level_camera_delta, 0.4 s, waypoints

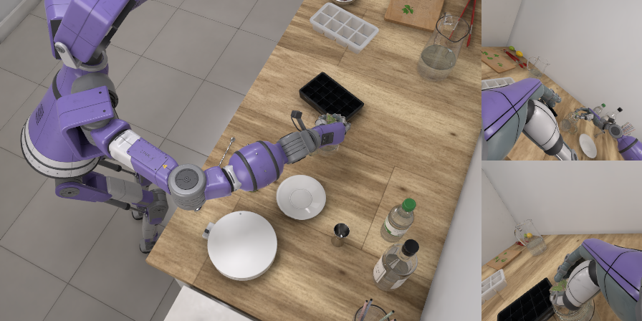R 202 1172 777, 10 57 81, 99 0 -12, 21, tips 16 28 125, 23 58 124, 7 70 125, -10 43 56. L -101 926 1078, 13 42 -90, -98 -10 -18, 96, tips 15 12 123, 21 -106 124, 4 -106 125, -13 -107 122. Camera 1336, -5 88 48, 100 5 0

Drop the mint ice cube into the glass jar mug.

R502509498500502500499t500499500i500500500m500501500r500500500 L500500500
